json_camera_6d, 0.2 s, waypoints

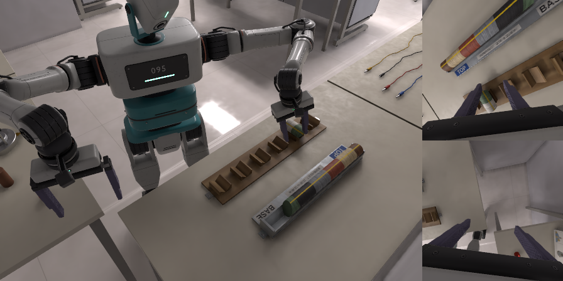R -297 151 719, 3 69 72, -94 27 -22, 128. L 305 -25 1062, 29 61 73, -92 38 4, 62. Base. Camera 874, -3 -69 -72
{"right": {"position": [-0.297, 0.151, 0.719], "rotation": [0.344, 0.672, -0.655, -0.939, 0.266, -0.219], "gripper": 0.128}, "left": {"position": [0.305, -0.025, 1.062], "rotation": [0.251, 0.692, -0.677, -0.925, 0.378, 0.044], "gripper": 0.062}, "base": [0.000, 0.000, 0.000]}

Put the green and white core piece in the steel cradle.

{"right": {"position": [-0.297, 0.150, 0.719], "rotation": [0.344, 0.672, -0.656, -0.939, 0.265, -0.220], "gripper": 0.128}, "left": {"position": [0.315, -0.061, 1.096], "rotation": [0.479, 0.631, -0.610, -0.818, 0.573, -0.048], "gripper": 0.062}, "base": [0.000, 0.000, 0.000]}
